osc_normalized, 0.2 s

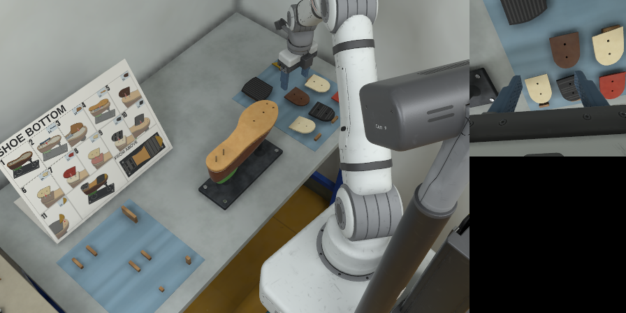R 545 -317 126, -1 1 -100, -3 -100 -1, 73. Base. Camera -173 576 1272, 44 -40 -80, -67 -74 1

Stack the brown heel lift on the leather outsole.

[0.034, -0.139, -0.221, -0.008, 0.010, 0.128, -0.32, 0.000, 0.000, 0.000]
